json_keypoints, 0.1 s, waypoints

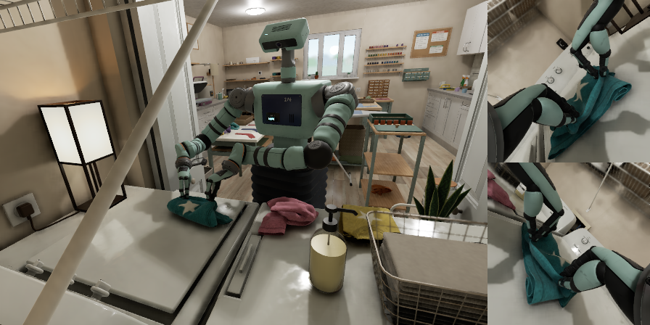R 512 -170 59, 29 25 -92, 72 58 38, 0, tips 13 33 105, 17 45 106, 4 46 105. L 480 -74 58, 38 -4 -92, -92 12 -38, 0, tips 10 -37 104, 18 -39 105, 3 -49 105. Base. Camera 1011 471 470, -75 -56 -35, -58 82 -6
{"right": {"points": [476.4, -199.3, 170.1, 504.5, -175.5, 55.5, 518.9, -163.9, 63.2], "thumb": [12.9, 32.9, 105.0], "index": [17.2, 44.7, 106.2], "middle": [3.6, 46.0, 104.9]}, "left": {"points": [434.9, -69.0, 169.5, 471.1, -72.6, 54.7, 489.5, -74.9, 62.3], "thumb": [9.5, -37.0, 104.4], "index": [18.5, -39.0, 104.5], "middle": [3.2, -48.9, 105.4]}, "base": [0.0, 0.0, 0.000]}

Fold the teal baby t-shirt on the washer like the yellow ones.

{"right": {"points": [472.5, -200.8, 168.0, 501.9, -176.4, 53.8, 516.3, -164.9, 61.7], "thumb": [15.4, 56.6, 93.9], "index": [16.1, 25.8, 97.8], "middle": [3.4, 39.5, 101.2]}, "left": {"points": [432.2, -70.3, 167.7, 468.4, -73.8, 53.0, 486.7, -76.2, 60.5], "thumb": [15.1, -58.7, 94.0], "index": [15.2, -24.7, 97.2], "middle": [3.4, -40.8, 102.3]}, "base": [0.0, -0.2, -0.001]}
